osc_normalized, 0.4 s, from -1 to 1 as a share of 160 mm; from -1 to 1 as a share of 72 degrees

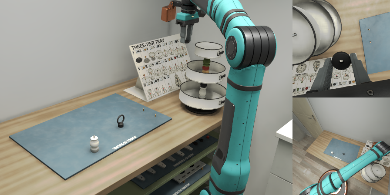R 596 114 1104, 0 0 -100, -74 67 0, 35. Camera -835 310 1497, 90 -2 -43, 0 -100 4

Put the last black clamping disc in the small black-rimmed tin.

[0.186, -0.420, -0.020, 0.002, 0.003, 0.018, 0.55]
